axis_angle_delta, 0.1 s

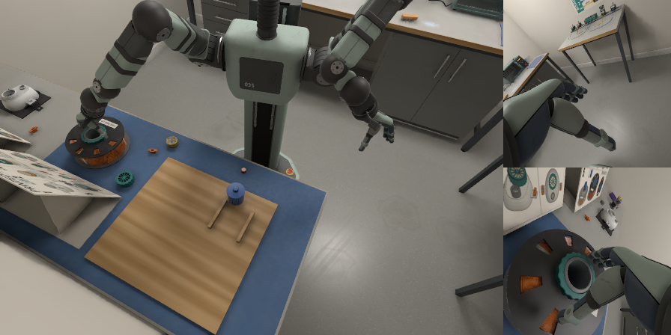R 375 -537 914, 1 1 -100, -30 -95 -1, 81, tips 13 -16 100, 18 95 101, 4 96 102, -11 96 99. L 330 378 1041, 25 16 -96, 54 -84 0, 81, tips 13 10 103, 18 -89 104, 3 -89 105, -11 -90 102. Base. Camera 900 117 1631, -57 -10 -82, -20 98 2

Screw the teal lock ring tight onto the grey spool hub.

right position: 0.0 0.0 1.4; thumb: 0.0 -0.1 0.0; index: 0.0 0.0 0.0; middle: 0.0 0.0 0.0; ring: 0.0 0.1 0.0
left position: 0.0 0.0 0.0
base: 0.0 0.0 0.0
